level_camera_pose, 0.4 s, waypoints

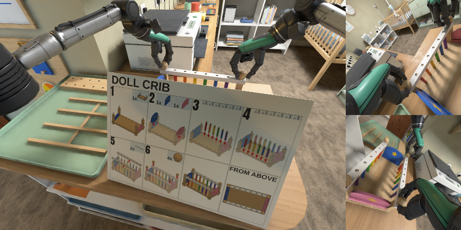R 230 300 486, -1 100 -1, -87 0 49, 20, tips 14 29 124, 24 62 125, 7 65 125, -10 43 56, -22 42 51. L -51 296 576, 1 100 2, -68 2 -73, 18, tips 16 -31 123, 23 -67 125, 6 -62 124, -10 -43 56, -22 -42 51. Base. Head 11 34. Camera 455, -3 71 70, 100 4 0
R557575372499600499413500549020t500500500i500500500m500500500r500500500l500500500 L487574394501600502432502427018t500500500i500500500m500500500r500500500l500500500 B500500500 E500500

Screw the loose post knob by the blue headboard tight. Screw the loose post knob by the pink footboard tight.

R557575372499600499413500549005t501514496i499495498m499493497l501500500 L487574394500600502434501425024t500503500i500497500m500498500r499499499
